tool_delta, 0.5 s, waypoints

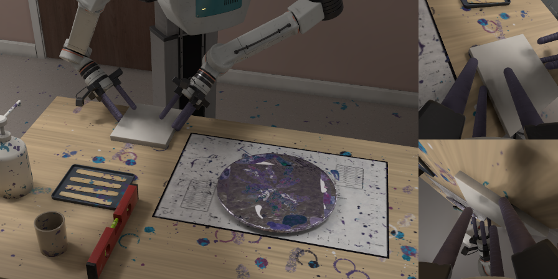R -251 1021 1581, 63 63 -45, -51 78 36, 59. L -98 1022 1534, -59 65 -48, -80 -37 47, 58. Camera 1063, 1 58 82, 100 -2 0

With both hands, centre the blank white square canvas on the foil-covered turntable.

R500465490502499500499 L526507479498500499499
